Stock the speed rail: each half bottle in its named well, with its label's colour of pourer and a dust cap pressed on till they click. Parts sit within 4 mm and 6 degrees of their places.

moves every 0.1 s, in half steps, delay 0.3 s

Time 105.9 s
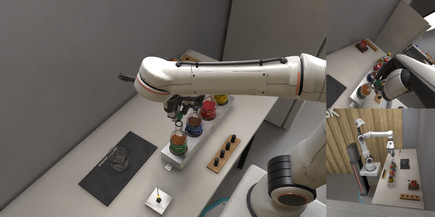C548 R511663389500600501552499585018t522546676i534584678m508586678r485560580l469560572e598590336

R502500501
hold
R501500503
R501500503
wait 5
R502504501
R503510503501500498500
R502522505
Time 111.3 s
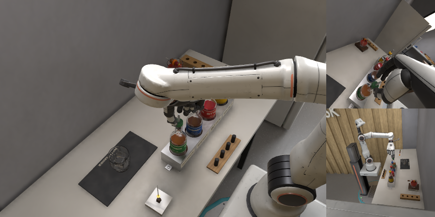C548 R512668391502600501552498585035t521538676i534594678m509594678r486557586l469557579e596589336

R499470502l500499502
R500486500
hold
Rl501499501
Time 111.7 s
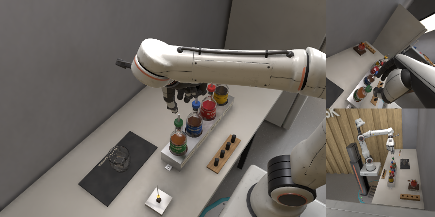C548 R512651391502600501552498585034t521539676i534594678m509594678r486557593l469557582e597590336

hold
Rl501500501
hold
B494503500
B483510500
R503496497 B472517500
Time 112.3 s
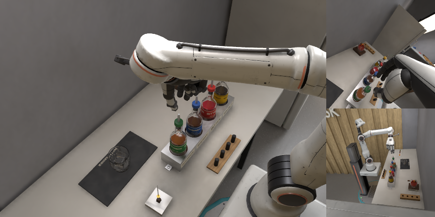C548 R512649391502600501552498585034t521539676i534594678m509594678r486557594l470555584e597589336

B462523500
B454528500
B449531500
B448531500
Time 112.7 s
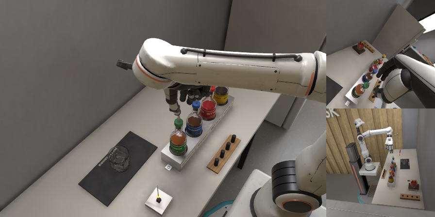C548 R514650386503600500552498585034t521539676i534594678m509594678r486557594l470556585e600589329

B449531500
B451529500
B458525500
B465521500
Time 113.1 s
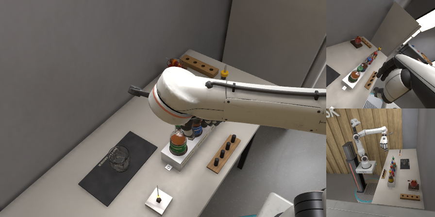C548 R524649360502600501552498585034t521539676i534594678m509594678r486557594l470556585e609589306

B475515500
B487508500
hold
hold
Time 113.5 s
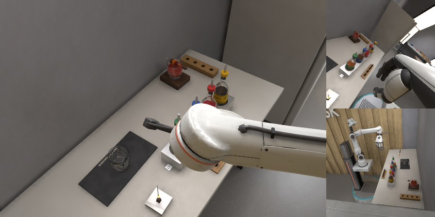C548 R533649340502600501552498585034t521539676i534594678m509594678r486557594l470556585e618589285

hold
hold
hold
R503502503t500504500i500496500m500494500
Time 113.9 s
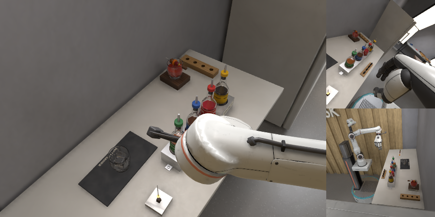C548 R534649337502600501552498585034t521539676i534594678m509594678r486557594l470556585e619589282

R507506511
R512518526t500504500i500496500
R521532542500498500500t500504500i500497500
R528544557500494500500t500506498i500497499m500496498r500500498l500500499
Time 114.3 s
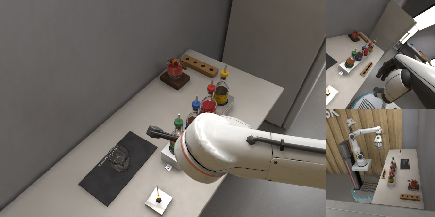C548 R534650337502600501552498585032t521540676i534593678m509593678r486557594l470556585e619589282

R534552570501492503500t499500500i500499500m500499500r500500499l501500500
R537556575501492503500t500503499i500498499m500498499l500500499
R538558576502490501500t501511498i499495499m500495499r500501497l500500497
R538556576502490501500t500499501i500500501m500501501r500500501l500500501
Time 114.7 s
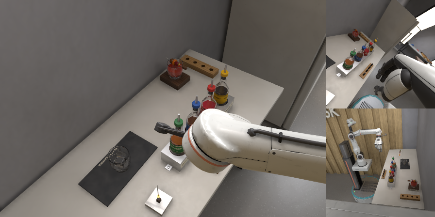C548 R538656345503600500550498586021t522546676i534588678m509587678r486557594l470556584e621590280

R539556574503490503500t500501500i500500501m500501500r500500501l500500501
R538558576504490501500t499493502i501503501m500504501
R537558575504490501500
R537560575504490501500i500501500
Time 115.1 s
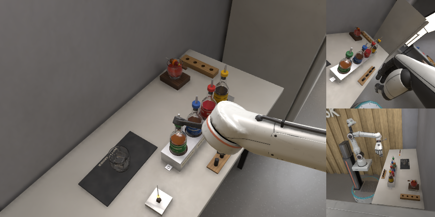C548 R546669361502600499544500590011t522552675i533585677m509583677r486557592l470556583e621590278

R537558573504490501500
R538558576504490501500
R538558576504490501500
R537560573504490501500
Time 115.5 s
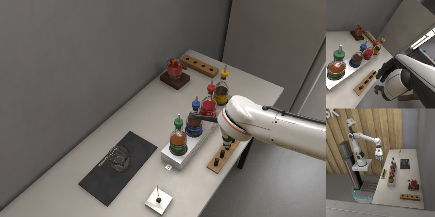C548 R553682378501600499537501593021t521546677i534588678m509587678r486557593l469556584e617589278

R534558570504492501500
R532556563504494501500
R526552550504494499500
R519546535
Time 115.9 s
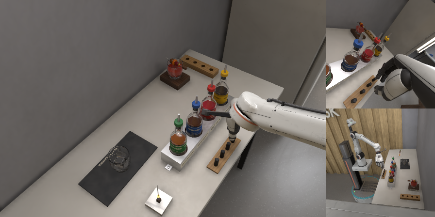C548 R561695394500600499529501596021t521545677i534588678m509587678r486557593l469556584e610589285

R511534521
R505522508502500501500
R501510503
hold
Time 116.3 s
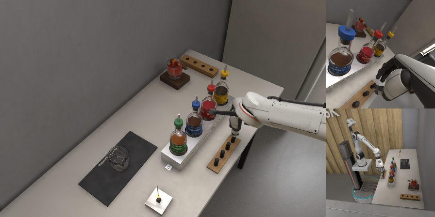C548 R567707406500600499525501597021t521545677i534588678m509587678r486557593l469556584e605590295

hold
hold
hold
hold
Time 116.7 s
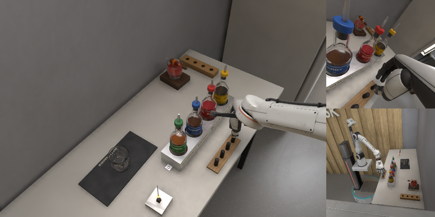C548 R567710407500600499525501597021t521545677i534588678m509587678r486557593l469556584e604590297

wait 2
R501504496
R502510494
R504522495
R505530493
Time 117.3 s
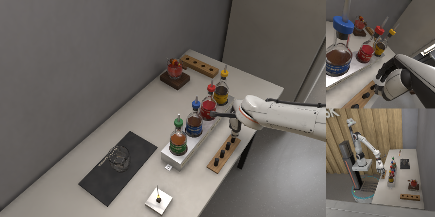C548 R567710407500600500525500597021t521545677i534588678m509587678r486557593l469556584e604590297

R502532494
R501526496
R501516498
R501506498
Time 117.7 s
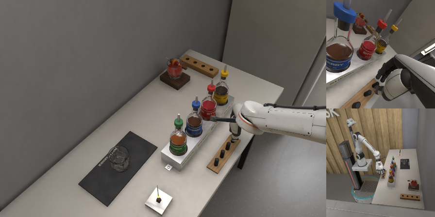C548 R568716406500600500525500597021t521545677i534588678m509587678r486557593l469556584e603591299

hold
hold
R500500500t500504500i500497500m500497500
Rt500506500i500495500m500495500
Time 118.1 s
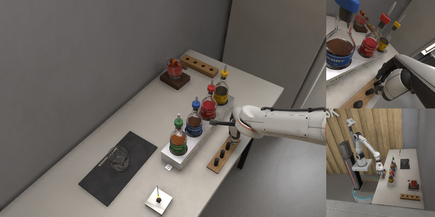C548 R568719406500600500525500597021t521545677i534588678m509587678r486557593l469556584e602591301

Ri500495500m500495500
R503500499t500505500i500495500m500495500
Rt500505500i500495500m500495500
Rt500500499i500495500m500500499
R500500500t500502499i500499499m500499499
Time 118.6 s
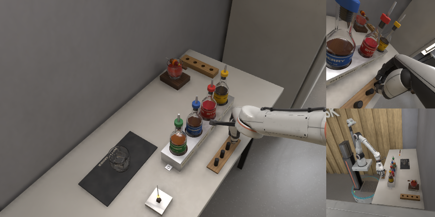C548 R568719406500600500525500597011t521550677i534583678m509583678r486557593l469556584e602591301

Rt500507498i499498499m500497499r500500499
Rt501511497i499497498m500494498r500500496l501501496
R501498498i499496499
R501494498r500500496l501501496
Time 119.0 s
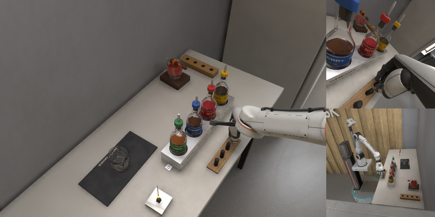C548 R568719406500600500525500597008t521551677i534579679m509581678r486557593l469556584e602591301

R500486500r500500496l501501497
R500464500r500500496l501501497
R499440502r500501496l500501497
R499416508i499495498r500501496l500501497
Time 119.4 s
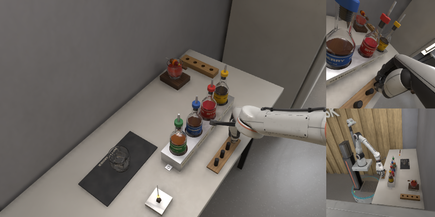C548 R568719406500600500525500597006t522553676i534580678m509581678r486557589l470557580e602591301

R499404515t500510497m499494498r500501496l500501497
R497402525t500512497i499494498r499501496l500501497
R494402534m499493497r499501497l500501497
R493404542r499502498
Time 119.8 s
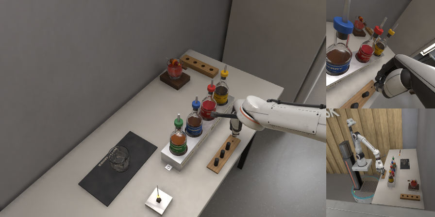C548 R568707407500600500525500597006t522553676i534580678m509581678r486558584l470558576e605590295

R490408550t500510497i499495498m500494497
R490414558500502500500t500511496i499494498r500502499
R489418564t501512496
R490424569500502500500
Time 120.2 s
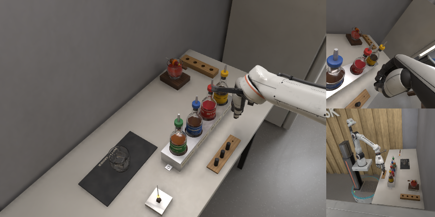C548 R567688412500600500525500597005t522554677i534579678m508580678r486559580l469559573e606590293

R488428574502504501500t500512496
R485436576
R485438577503502499500
R488448574503502499500
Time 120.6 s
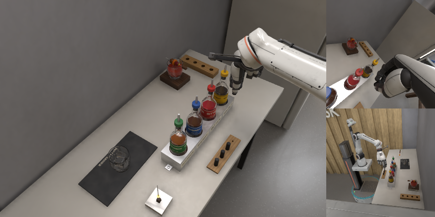C548 R564667427500600499526501597005t522554676i534579678m509580678r486561579l469559572e603591302

R491460567502502501500
R492478552502502501500
R493494536
R498502518
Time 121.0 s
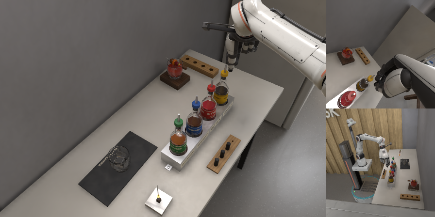C548 R561654444500600499528501596005t522554676i534579678m509580678r486561579l469559572e596597317

R501502504
R501500498
hold
hold
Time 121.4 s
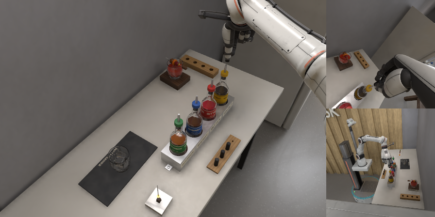C548 R559652453500600499529501596005t522554676i534579678m509580678r486561579l469559572e593602326

hold
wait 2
R501498496
hold
hold
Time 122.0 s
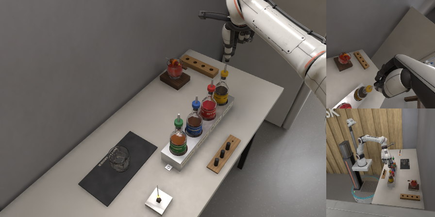C548 R559653453500600500529500596005t522554676i534579678m509580678r486561579l469559572e593601325

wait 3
R500500494503500499500
R497506490504500499500
R495518490504500499500
R497530490505500498500
R500536494
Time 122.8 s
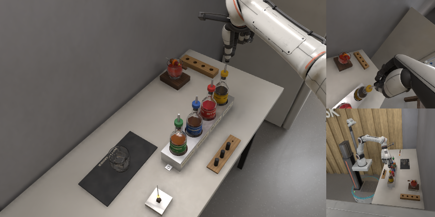C548 R559653453501600501529499596005t522554676i534579678m509580678r486561579l469559572e593601325

R501534496
R501528496
R501520498
R501512498
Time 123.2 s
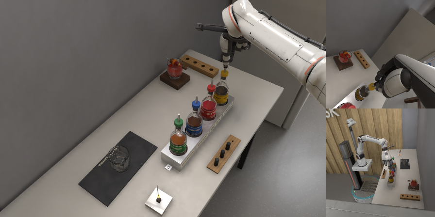C548 R559660452502600504529496596005t522554676i534579678m509580678r486561579l469559572e594599322

R501506498
hold
hold
hold
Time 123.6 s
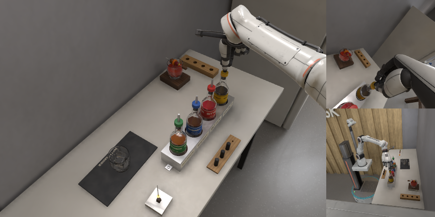C548 R559665452502600504529496596005t522554676i534579678m509580678r486561579l469559572e594599322

R501502496t500519493i497490496m500490495r500500501l501500501
R501508496t502529489i496484494m499485493
R501516498t502530488m499484492
R501524498r499501499
R501534496
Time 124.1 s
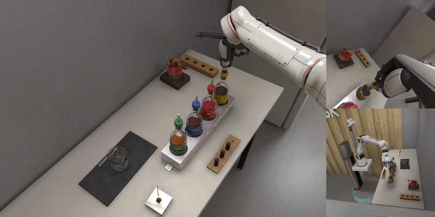C548 R559665452502600504529496596004t522554676i534579678m509580678r486561580l469559572e594599322

R501540496t503530487i497486494m499485493l500500499
R501542498
hold
R501538498
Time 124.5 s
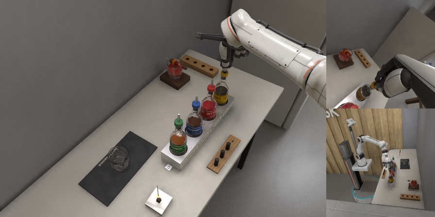C548 R559666452501600506529494596002t522556676i534578678m508580677r485561580l469559573e594599321

hold
R501532498
R500526500
R500516500
R500504500
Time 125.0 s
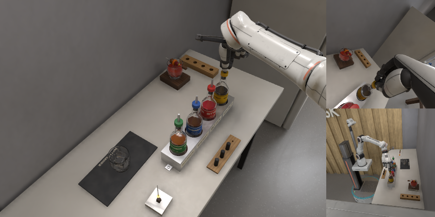C548 R559667452501600506528494596000t522558675i535578677m507579676r485561580l469559572e594599321

R503492499
R503484499
R501480498t503525490i496488495m501487494
R501482498t503526490i496487495
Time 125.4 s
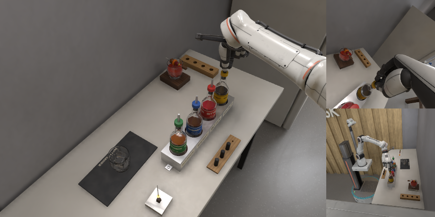C548 R559667452502600505529495596000t522558675i535578677m507579677r485561580l469559572e594599321

R501488498t503527488i496486494m500486493
hold
hold
hold
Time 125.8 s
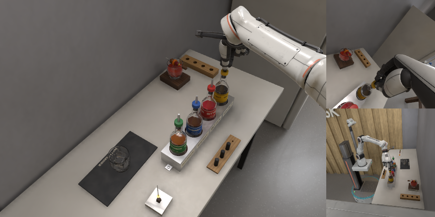C548 R559665452502600504529496596000t522558675i535579678m508579678r485561580l469559572e594599322

R501502496
R501508496
R501508498
R501502498
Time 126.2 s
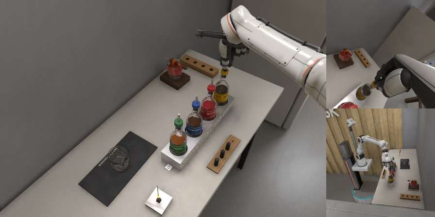C548 R559665452502600504529496596000t523558675i535579678m507579677r485561580l469559572e594599322

R501496498
hold
hold
hold
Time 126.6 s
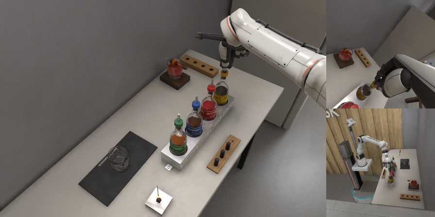C548 R559667452502600504529496596000t523558675i535579678m507579677r485561580l469559572e594599322

R501498496t502523490i496487495m500488494r500500501l501499501
Rt500509496i498496498m501496497r500500504l501499502
Rt499493501i499505500m501505500r500497507l501497507
Rt499488502i499508501m501508501r500496511l501497511
Rt499487502i500508500m501508501r500497509
Rt499492501i499506500m502506501r500499506l501499505
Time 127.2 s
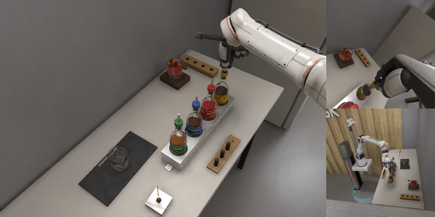C548 R559667452502600504529496596002t522557675i535580678m508580677r485561582l469558574e594599322

R501494498t500498500i498503500
R501484498
R502464494i498499500
R502446484i499497499m500499499
